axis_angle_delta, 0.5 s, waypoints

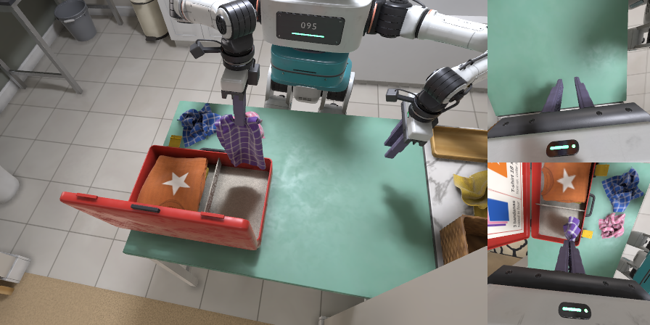R 534 -99 319, 15 -3 -99, -98 -11 -14, 3. L 416 304 152, 2 -13 -99, -99 -11 0, 30. Base. Camera 979 109 932, -46 -23 -86, -29 95 -9

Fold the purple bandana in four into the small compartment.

right position: 0.4 -1.8 -3.4; rotation: -0.41 0.91 0.06 1.5; gripper: 0.0
left position: 0.0 0.0 0.0
base: 0.0 0.0 0.0
